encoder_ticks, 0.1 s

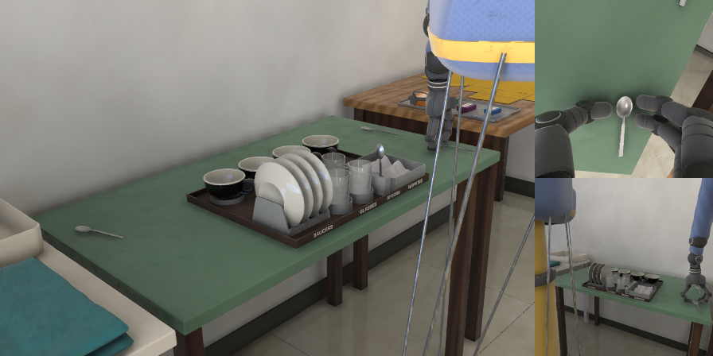R joints 0 95 -77 97 -15 -10 -164, 159 -860 10, -3 -14 -99, -24 -96 15, 34, tips 0 -29 159, 15 27 160, -15 27 160. Torso joints 918. Base. Camera 144 954 618, 27 -89 -37, -96 -27 -5
2047,3130,1167,3152,1882,1931,178,34,0,-29,159,15,27,160,-15,27,160,918,0,0,2048

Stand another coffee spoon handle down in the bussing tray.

2047,3124,1168,3147,1882,1930,177,34,0,-29,159,15,27,160,-15,27,160,918,0,0,2048
